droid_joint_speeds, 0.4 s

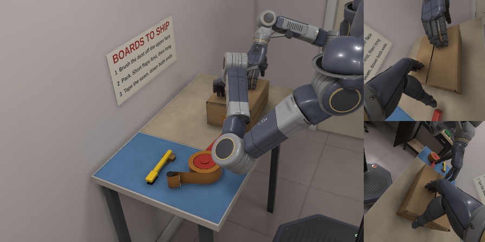R joints 63 59 -70 96 94 -93 -61, 417 -212 118, 0 1 -100, 0 100 1, 96, tips 15 -12 123, 21 106 124, 3 107 125, -13 107 122, -28 103 103. L joints 25 54 -69 104 48 -78 13, 453 -19 121, 0 -1 -100, -64 77 -1, 96, tips 15 12 123, 21 -106 124, 5 -106 125, -12 -107 122, -28 -105 102. Torso joints 554. Base. Camera 14 971 788, 46 -69 -57, -86 -50 -9

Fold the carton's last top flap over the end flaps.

[-0.02, 0.05, 0.06, 0.02, 0.05, -0.04, 0.06, 0.15, 0.001, 0.025, 0.004, 0.000, -0.041, 0.003, 0.003, -0.023, -0.003, 0.001, -0.028, 0.000, 0.003, -0.028, 0.014, -0.03, 0.05, 0.05, 0.02, 0.04, -0.06, 0.03, 0.00, 0.000, 0.000, 0.000, 0.000, 0.000, 0.000, 0.000, 0.000, 0.000, 0.000, 0.000, 0.000, 0.000, 0.000, 0.000, 0.000, 0.000, 0.000, 0.000]
